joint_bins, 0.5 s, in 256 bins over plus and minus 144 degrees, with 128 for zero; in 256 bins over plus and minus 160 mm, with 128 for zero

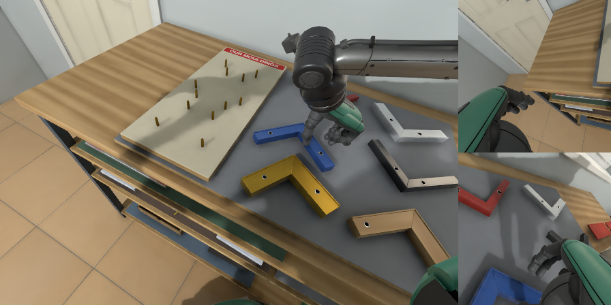R joints 131 66 -120 126 76 -111 150, 429 -330 842, 1 -1 -100, -8 -100 1, 42, tips 15 18 124, 24 74 126, 6 75 125, -10 41 66, -22 39 59. L joints 77 66 -22 136 77 -109 53, 425 233 1021, 0 0 -100, -100 0 0, 96, tips 15 12 123, 21 -106 124, 4 -106 125, -12 -107 122, -28 -104 102. Torso joints 144. Base. Head -17 37. Camera 193 -25 1173, 58 -23 -78, -28 -96 8

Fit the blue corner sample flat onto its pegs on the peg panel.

128 128 128 128 128 128 127 110 128 129 128 128 128 128 128 128 128 128 128 128 128 128 128 128 128 128 128 128 128 128 255 128 128 128 128 128 128 128 128 128 128 128 128 128 128 128 128 128 128 128 128 128
